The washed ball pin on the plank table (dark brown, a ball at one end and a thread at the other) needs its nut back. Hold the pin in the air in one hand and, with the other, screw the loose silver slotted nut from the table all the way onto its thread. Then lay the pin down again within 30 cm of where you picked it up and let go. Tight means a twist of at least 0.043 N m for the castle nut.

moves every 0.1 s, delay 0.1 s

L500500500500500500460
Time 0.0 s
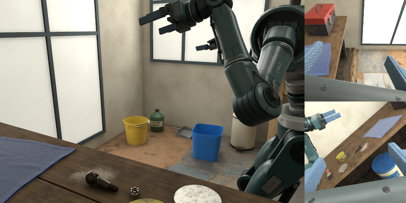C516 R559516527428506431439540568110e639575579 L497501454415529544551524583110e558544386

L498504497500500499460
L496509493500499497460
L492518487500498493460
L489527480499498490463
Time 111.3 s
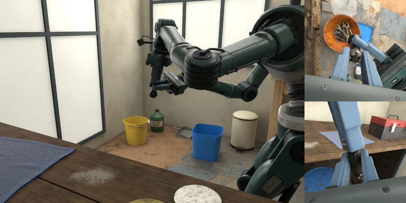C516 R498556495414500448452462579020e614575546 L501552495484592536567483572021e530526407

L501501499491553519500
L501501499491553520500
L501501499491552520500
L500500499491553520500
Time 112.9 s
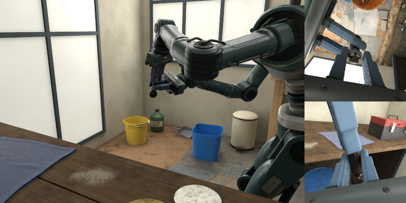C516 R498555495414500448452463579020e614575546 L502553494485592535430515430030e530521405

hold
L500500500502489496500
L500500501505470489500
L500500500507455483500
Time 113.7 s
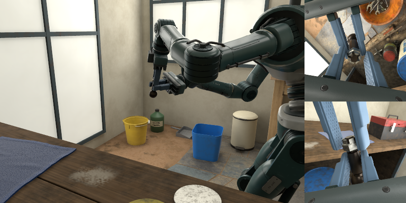C516 R498556495414500448452463579020e614575546 L501553494485593535512537408033e530522406

L501500500509447479500
L500500501509447479500
L500500500508446479500
L500500500508447480500
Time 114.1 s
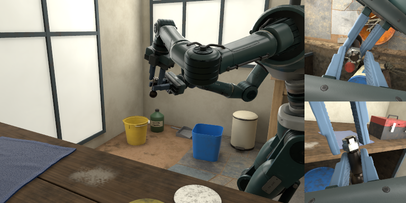C516 R498556495414500448452463579020e614575546 L502553495486592536581532451033e530524406

L500500500508447480500
L500500500509447480500e500500501
L500500500508447480500
L500499500508447480500
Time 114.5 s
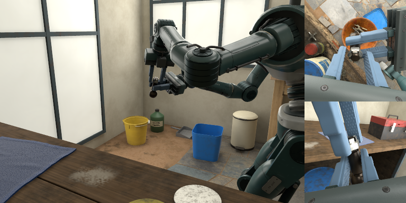C516 R498556495414500448452463579020e614575546 L502553495485592535597505526033e530525407

L500500500509447480500
L500500500509447480500
L500500500508447480500
L500500500508447480500
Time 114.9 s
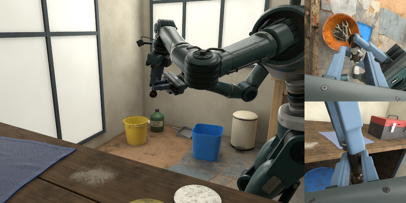C516 R498556495414500448452463579020e614575546 L502553495485592536549475584033e530526407

L500500500509447479500
L500500500509447479500
L500500500508447480500
L500500500508447480500
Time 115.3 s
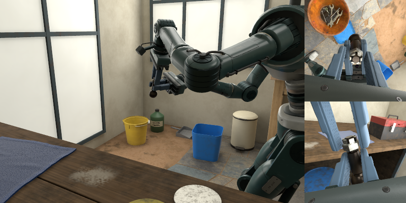C516 R498556495414500448452463579020e614575546 L501553495485592536468461587033e530528408

L500499500508448480500
L500500500508448480500
L500500500508449480500
L501500500506461485500
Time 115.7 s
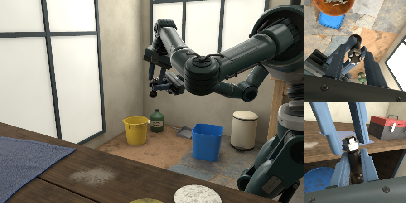C516 R498556495414500448452463579020e614575546 L501553495485592535410472533033e530531409

L500500500503480493500
L500500500501494498500
hold
hold
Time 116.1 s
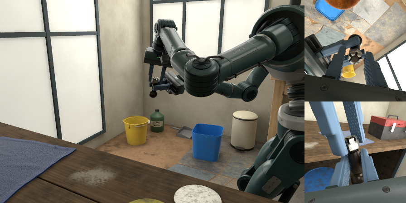C516 R498556495414500448452463579020e614575546 L501553495485592535402481507033e530532409

L500500500500501500467
hold
L500500500500500500500
hold
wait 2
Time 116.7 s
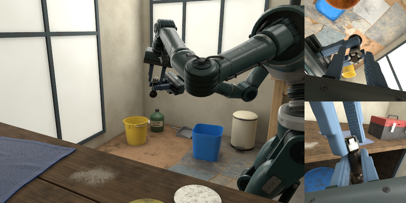C516 R498556495414500448452463579020e614575546 L501553495485592535402481507033e530532409

hold
hold
hold
hold
L500500500498511504500
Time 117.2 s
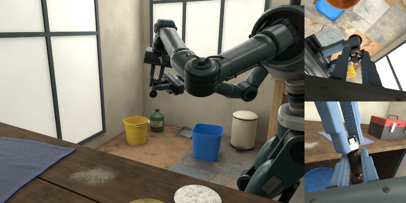C516 R498556495414500448452463579020e614575546 L501553495485592535402481507021e530532409

L500500500495530512500
L500500500493545517500
L501500500492551519500
L501500500491552520500
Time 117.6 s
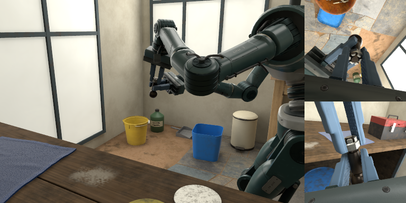C516 R498556495414500448452463579020e614575546 L501553495485592535415470543021e530531409

L501500500491553520500
L501500500491554520500
L501500500491553520500
L501500499491553520500
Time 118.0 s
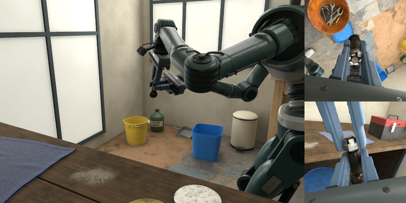C516 R498556495414500448452463579020e614575546 L501553495485592535480462590021e530529408

L501501499491553520500
L501500499491553520500
L501500499490553520500
L501501499490553520500
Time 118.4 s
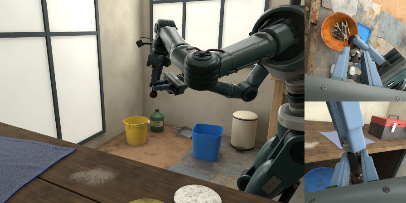C516 R498556494415500448452463579020e614575546 L501553495484592535558480579021e530527407

L500501499491553520500e500493497
L500501499491553520500
L500500498490553520500
L500501498490552520500
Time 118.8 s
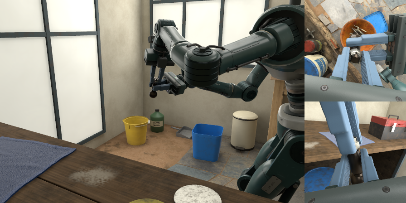C516 R498556494415500448452463579020e614575546 L501553495485592536598511515021e530524406

L500501498491553521500
L500501498491553521500
L499500499490553521500
L499500499490553521500
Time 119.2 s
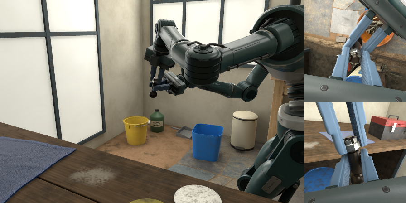C516 R498556494415500448452462579020e614575546 L502553495485592536574535442021e530523406

L499500499491552520500
L499500499491552521500
L499500499491552521500
L499500499491552521500
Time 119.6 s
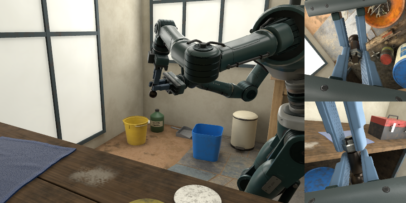C516 R498556495414500448452463579020e614575546 L502553495485592536501536407021e530522405

L499500499491551520500
L499500499493539515512
L500500500497520508500
L500500500
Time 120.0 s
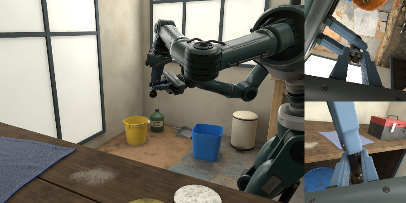C516 R498556495414500448452463579020e614575546 L501553495485592535433517428022e530521405

hold
L500500500501489496500
L500500500504470489500
L500500500507455483500
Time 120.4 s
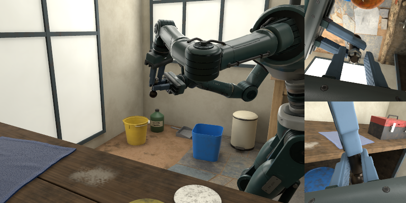C516 R498556495414500448452463579020e614575546 L501553494485592535433517427033e530521405

L501500500509449480500e500499500
L501500500509447480500
L500499500509447480500
L500499500509447480500
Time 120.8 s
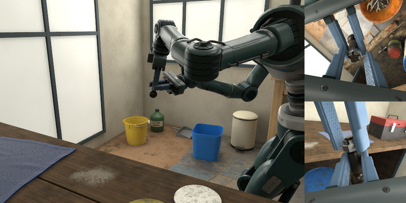C516 R498556495414500448452463579020e614575546 L501553494484592535502536407033e530522405

L500500500509447479500
L500500500508448480500
L500500500508447480500
L500500500509446480500
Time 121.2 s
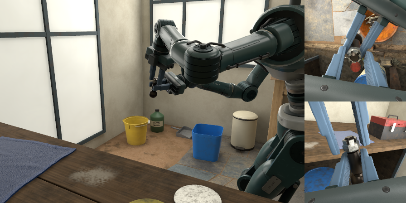C516 R498556495414500448452463579020e614575546 L501553494485592535574534442033e530523406

L500500500509446480500
L501500500509447479500
L501500500509447479500
L500500500508447480500
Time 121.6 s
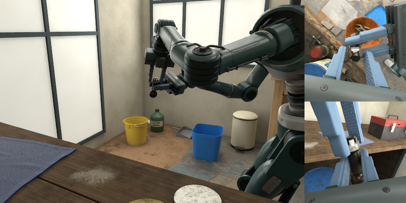C516 R498556495414500448452463579020e614575546 L501553495485592535598510517033e530525407

L500500500508447480500
L500500500508448480500
L500500500509448480500
L500500500509447480500
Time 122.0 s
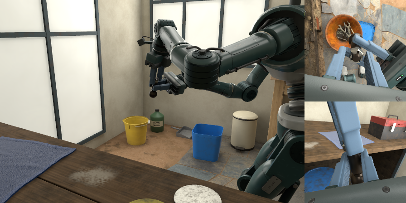C516 R498556495414500448452463579020e614575546 L501553495485593535557479579033e530526407

L500500500508447480500
L500500500508447480500
L500500500509447479500
L501500500508448479500
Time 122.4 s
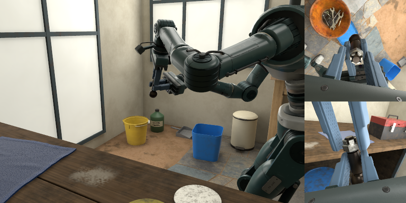C516 R498556495414500448452463579020e614575546 L501553495485592535478462590033e530528408

L500499500508447480500
L500500500508447480500
L500500500508449481500e500501501
L500500500506461485500
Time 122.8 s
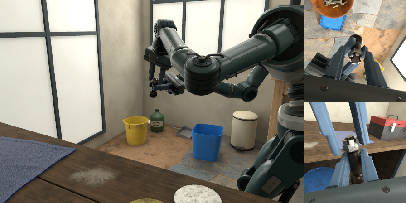C516 R498556495414500448452463579020e614575546 L501553495485592536414470542033e530531409

L500500500503480492500
hold
hold
L500500500500500500467
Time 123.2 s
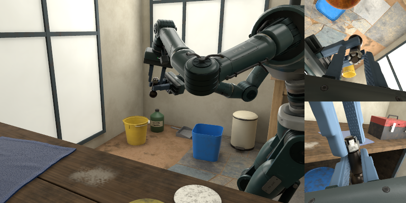C516 R498556495414500448452463579020e614575546 L501553495485592535402482507033e530531409

hold
hold
hold
L501499500500504502500
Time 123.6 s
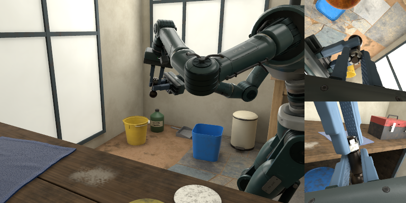C516 R498556495414500448452463579020e614575546 L501553495485592535402482507021e530531409

L501500500497521508500
L501500501494539515500
L500500501492549519500
L501500500492552519500
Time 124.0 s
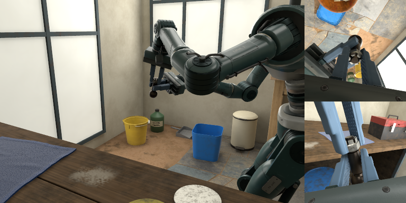C516 R498556495414500448452463579020e614575546 L501553494485592535411472535021e530530408

L501500500492552519500
L501500500492553520500
L501500500491553520500
L502500500491554520500
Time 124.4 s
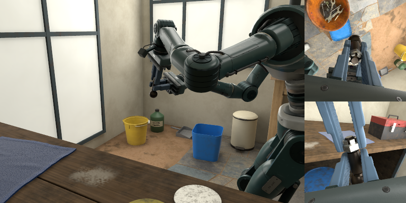C516 R498556495414500448452463579020e614575546 L501553495485592536470461587021e530528408

L502500499491553520500
L501501499491553520500
L501501499491553520500
L501501499491553520500
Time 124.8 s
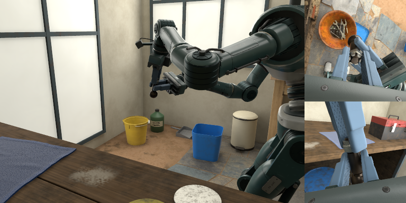C516 R498556494415500448452463579020e614575546 L501553495485592535550476583021e530527407

L501501499491553520500
L501501498491553520500
L500501498491553520500
L500501498491553520500
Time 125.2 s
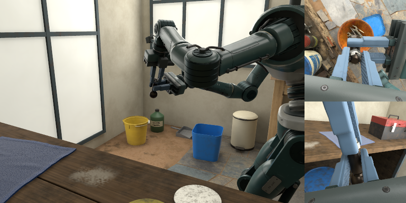C516 R498556494415500448452462579020e614575546 L501553495485592536597506525021e530525407

L500501498490552521500
L500500498491552521500
L499500498491552520500
L499501498491552520500
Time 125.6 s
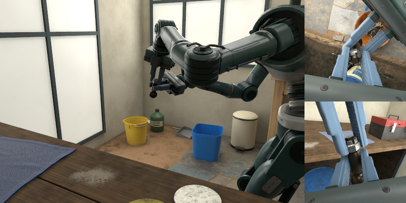C516 R498556494415500448452462579020e614575546 L502553495485592536580533450021e530524406

L499501498491552521500
L499500499491552521500e500494497
L499500499491553521500
L499500499491553521500
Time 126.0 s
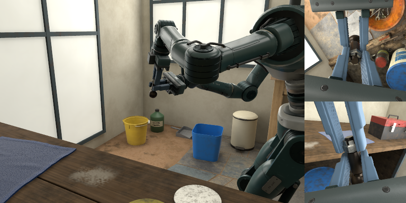C516 R498556495414500448452463579020e614575546 L502553495485592536512538408021e530522405

L499500499492552521500
L499500499493547519512
L499500500495530512500
L500500500
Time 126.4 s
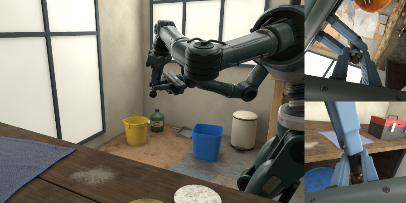C516 R498556495414500448452462579020e614575546 L501554495485592536437520425024e530521405

hold
L501500500500496499500
L500500500503480492500
L500500500506462485500
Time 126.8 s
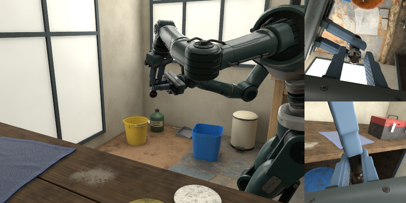C516 R498556495414500448452463579020e614575546 L501554495485592536431516429033e530521405

L500500500508450481500
L500499500509447480500
L500500500509447480500
L500500500508448480500
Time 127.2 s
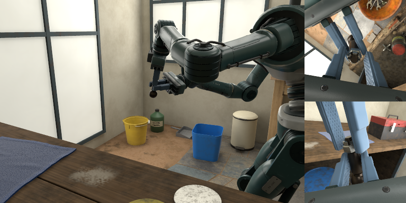C516 R498556495414500448452463579020e614575546 L501553495485592536493535407033e530522405

L501500500508447479500
L501500500508446479500
L500500500509447480500
L500500501509447480500
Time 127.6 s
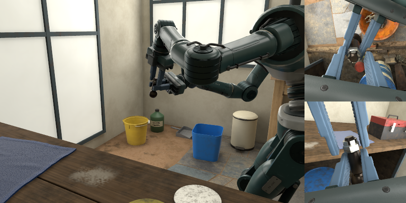C516 R498556495414500448452463579020e614575546 L502554495485592535568535436033e530524406

L500500500508447480500e500500499
L500500500508446479500
L500499500508447480500
L501500500509447480500
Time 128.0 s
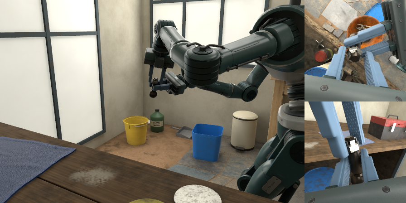C516 R498556495414500448452463579020e614575546 L501553495485592535599514507033e530524406

L500500500509447480500
L500500500508447479500
L500500500508447479500
L500500500508447480500
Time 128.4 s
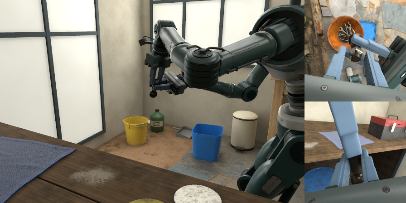C516 R498555495414500448452463579020e614575546 L502554495485592535565482574033e530526407

L501500500508447480500
L501500501509447480500
L500500501509448480500
L500500500508447480500
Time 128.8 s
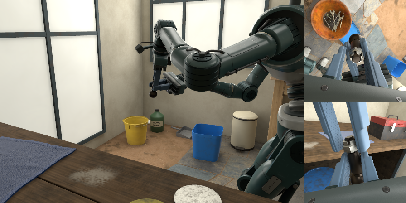C516 R498556495414500448452463579020e614575546 L502554495485592535488463592033e530528408

L500500500508447479500
L500499500508448480500
L500499500508448480500
L500500500508453482500
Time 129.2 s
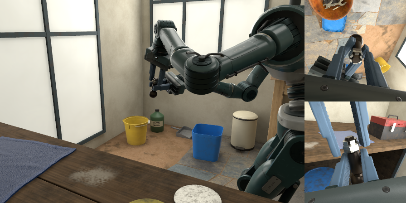C516 R498556495414500448452463579020e614575546 L501553495485592536420468550033e530530409

L500500500505471489500
L500500500502488495500
hold
hold
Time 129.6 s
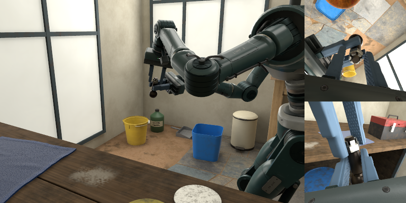C516 R498556495414500448452463579020e614575546 L502553495485592536402482507033e530532409

L500500499500501500467
hold
hold
L501500500
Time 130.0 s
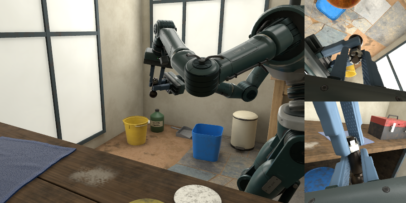C516 R498556495414500448452463579020e614575546 L501553495486592536402482507022e531532409

L501500500499502501500
L501500500498511505500
L501500500496523509500
L501500500494537514500
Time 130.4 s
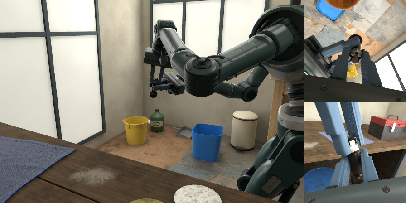C516 R498556495414500448452463579020e614575546 L502553495485592536403479513021e530531409

L501500500493547518500
L501500500492551520500
L501500500491553520500
L501500500491553520500
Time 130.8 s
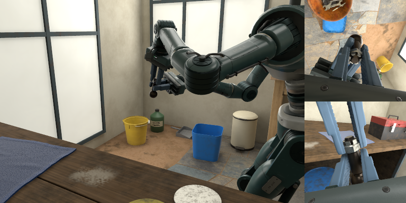C516 R498556495414500448452462579020e614575546 L501553495485592536437463568021e530530408

L501501500492553520500
L501501500492554520500
L501500500491554521500
L501500500491554521500
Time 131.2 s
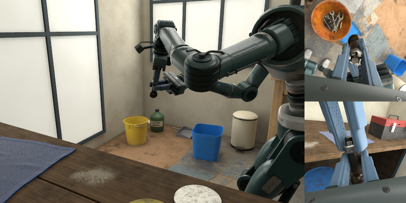C516 R498556495415500448452462579020e614575546 L501554495485592536513466593021e530528408

L501500499491553520500
L501501499491553520500
L501501499491553520500
L501501499491554520500e500493496
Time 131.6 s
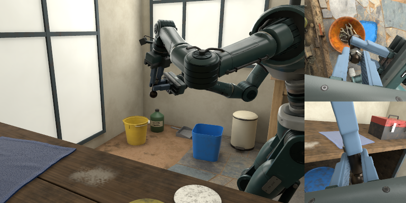C516 R498556494415500448452462579020e614575546 L501553495485592535581492557021e530526407

L501500499491553520500
L501500499491553520500
L500501499492552519500
L500501499493543516500
